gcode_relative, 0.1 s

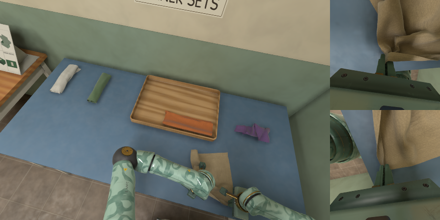R 330 -129 18, 1 0 -100, 100 0 1, 2. L 344 59 26, 1 0 -100, -34 -94 0, 3. Base. Camera 211 201 874, 53 8 -85, 23 -97 5

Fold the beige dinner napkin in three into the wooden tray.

T1 G91 G1 X-3.6 Y0.0 Z-0.4 A0.0 B0.0 C0.0 S3.8
T2 G91 G1 X-4.0 Y-0.2 Z-0.7 A0.0 B0.0 C0.0 S5.8
